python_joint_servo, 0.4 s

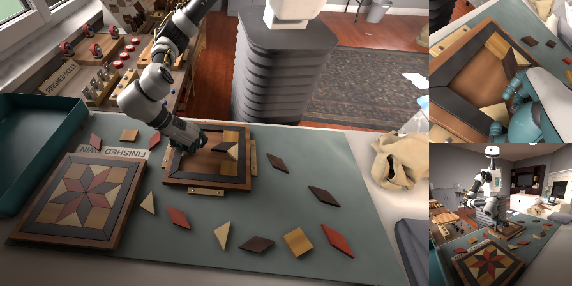R joints 15 47 93 84 -93 -78, 410 -384 30, 1 0 -100, 11 99 0, 23, tips 17 20 106, 16 73 108, 6 44 69, -10 40 61, -22 39 55. Torso joints 269. Base. Camera 811 -340 538, -63 6 -77, 8 100 1
arm.servo_j([0.255, 0.823, 1.615, 1.462, -1.628, -1.354])
arm.gripper.move(0.023)
arm.move_thumb(0.017, 0.020, 0.106)
arm.move_index(0.016, 0.073, 0.108)
arm.move_middle(0.006, 0.044, 0.069)
arm.move_ring(-0.010, 0.040, 0.061)
arm.move_little(-0.022, 0.039, 0.055)
torso.move(0.269)
base.move(0.000, 0.000, 0.000)

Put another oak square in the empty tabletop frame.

arm.servo_j([0.295, 0.785, 1.655, 1.419, -1.623, -1.236])
arm.gripper.move(0.030)
arm.move_thumb(0.016, 0.016, 0.107)
arm.move_index(0.015, 0.078, 0.108)
arm.move_middle(0.006, 0.044, 0.074)
arm.move_ring(-0.010, 0.040, 0.064)
arm.move_little(-0.021, 0.039, 0.058)
